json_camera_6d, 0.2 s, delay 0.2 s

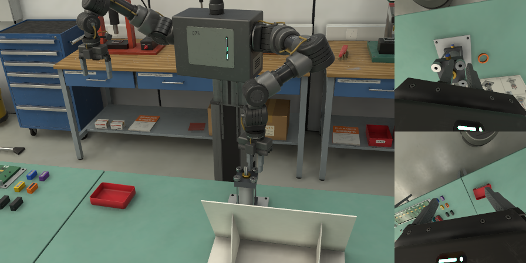R -402 -231 1752, 6 88 47, 90 15 -41, 110. L 207 127 1547, 6 88 47, 82 22 -52, 29. Camera 1018, -6 -88 -47
{"right": {"position": [-0.402, -0.231, 1.752], "rotation": [0.429, -0.446, 0.786, 0.901, 0.153, -0.406], "gripper": 0.110}, "left": {"position": [0.207, 0.127, 1.547], "rotation": [0.564, -0.418, 0.713, 0.823, 0.216, -0.525], "gripper": 0.029}}

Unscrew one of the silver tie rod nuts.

{"right": {"position": [-0.402, -0.231, 1.752], "rotation": [0.429, -0.445, 0.786, 0.901, 0.153, -0.405], "gripper": 0.110}, "left": {"position": [0.207, 0.127, 1.548], "rotation": [0.998, -0.067, -0.006, 0.025, 0.463, -0.886], "gripper": 0.029}}
